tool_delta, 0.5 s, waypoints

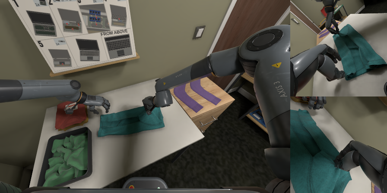R 19 589 399, 2 100 -2, -58 3 81, 0, tips 16 39 124, 24 48 124, 6 49 126, -13 48 121. L -267 562 373, 3 100 1, -95 3 -32, 38, tips 17 -20 123, 26 -73 125, 6 -74 125, -15 -74 121. Base. Head 0 49. Camera 639, 0 75 66, 100 0 0

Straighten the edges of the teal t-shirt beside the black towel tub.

R497515496500500500500t506537481i498480490m500488494r500500500 L500500500500500500501t500500500i500500500m500501500r500501500 B500500500
